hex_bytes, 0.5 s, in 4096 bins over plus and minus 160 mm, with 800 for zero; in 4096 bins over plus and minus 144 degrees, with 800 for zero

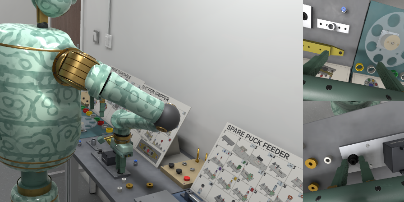R -77 709 1334, 0 100 0, -52 0 85, 26. L -229 595 1698, 0 100 0, -52 0 85, 110. Base. Camera 741, 2 30 96, 100 -7 0

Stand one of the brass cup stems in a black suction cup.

5316DF6338047F2800C3F800800800800800800000800800800
